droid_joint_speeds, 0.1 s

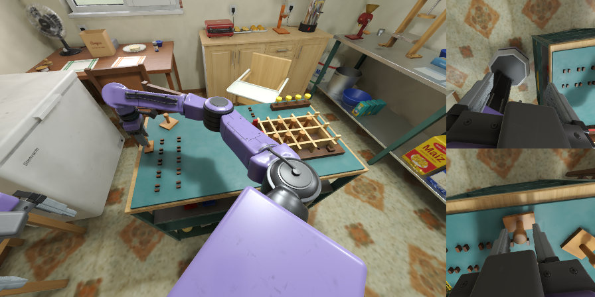R joints 87 27 99 60 -57 -117 20, 640 -197 74, 0 0 -100, 78 -62 0, 42. L joints 159 33 52 116 -9 -95 115, 370 110 251, 0 0 -100, 48 -88 0, 94. Torso joints 670. Base. Head -52 52. Camera 96 -60 559, 38 -49 -78, -79 -61 0

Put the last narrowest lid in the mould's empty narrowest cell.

[-0.02, 0.00, 0.03, -0.01, -0.02, -0.01, 0.00, 0.55, 0.00, 0.00, 0.00, 0.00, 0.00, 0.00, 0.00, 0.00, 0.000, 0.000, 0.000, 0.00, 0.00, 0.00]
